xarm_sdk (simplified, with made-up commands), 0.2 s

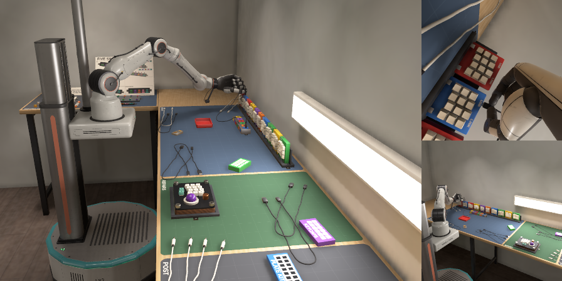R 856 397 128, 83 -54 -15, 54 84 1, 0, tips 22 52 156, 26 77 157, 9 64 89, -14 61 79, -32 60 72. Base. Camera 351 -1863 659, 12 93 -35, 99 -12 1
arm.set_servo_cartesian([856.1, 397.5, 128.2, 177.1, 81.2, 144.2])
arm.set_gripper_position(0)
arm.move_thumb(21.5, 52.0, 155.7)
arm.move_index(26.2, 76.6, 156.6)
arm.move_middle(9.4, 64.0, 88.6)
arm.move_ring(-14.1, 61.3, 79.2)
arm.move_little(-31.6, 59.6, 71.7)
base.move(0.0, 0.0, 0.0)

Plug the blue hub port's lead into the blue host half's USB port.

arm.set_servo_cartesian([854.8, 395.7, 113.7, 179.8, 80.8, 146.8])
arm.set_gripper_position(2)
arm.move_thumb(29.2, 82.9, 135.7)
arm.move_index(33.4, 49.1, 136.1)
arm.move_middle(9.4, 64.0, 88.7)
arm.move_ring(-14.2, 61.3, 79.2)
arm.move_little(-31.0, 59.7, 71.8)
base.move(0.0, 0.2, 0.0)
